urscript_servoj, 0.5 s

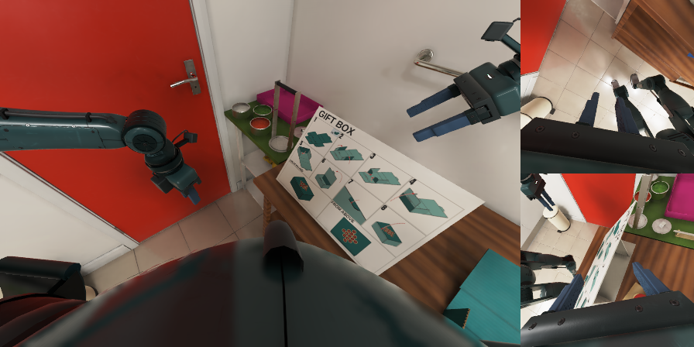R joints 77 71 -57 95 117 -85 -46, 467 -303 1133, 17 59 -79, 96 -29 -1, 88. L joints 103 61 -115 128 88 -71 36, 349 215 953, 1 -8 -100, -50 -86 6, 30. Torso joints 433. Base. Head 5 50. Camera 106 7 1357, 64 6 -77, 9 -100 0
servoj([1.3393, 1.2412, -0.9976, 1.6662, 2.0349, -1.4894, -0.8064]) # right
rq_move(51) # right
servoj([1.7966, 1.0570, -2.0085, 2.2416, 1.5339, -1.2388, 0.6361]) # left
rq_move(186) # left
set_torso([0.433])
set_base([0.000, 0.000, 0.0000])
set_head([0.0881, 0.8729])

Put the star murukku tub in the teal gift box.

servoj([1.1687, 1.3368, -1.0356, 1.5153, 1.9361, -1.3047, -0.8680]) # right
set_base([0.000, 0.000, -0.0002])
